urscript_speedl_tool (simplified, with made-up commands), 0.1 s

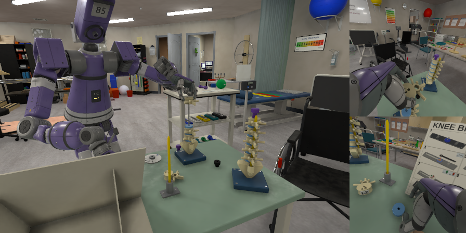R -191 435 623, 34 92 19, 50 0 -87, 28, tips 17 17 106, 16 77 108, 6 43 74, -10 40 66. L 63 166 873, 11 82 -57, -98 -1 -19, 25, tips 15 -19 124, 15 -73 125, 6 -45 63, -10 -43 56. Base. Camera 473, -1 28 96, 100 2 0

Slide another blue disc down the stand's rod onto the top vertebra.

right: speedl(in_tool([0.000, 0.000, 0.000, 0.00, 0.00, 0.00]), a=5)
right: rq_move(182)
right: set_thumb([0.000, 0.000, 0.000])
right: set_index([0.000, 0.000, 0.000])
right: set_middle([0.000, 0.000, 0.000])
right: set_ring([0.000, 0.000, 0.000])
left: speedl(in_tool([-0.044, -0.001, 0.059, 0.00, 0.00, 0.00]), a=5)
left: rq_move(230)
left: set_thumb([0.000, 0.000, 0.000])
left: set_index([0.000, 0.000, 0.000])
left: set_middle([0.000, 0.000, 0.000])
left: set_ring([0.000, 0.000, 0.000])
set_base([0.000, 0.000, 0.00])
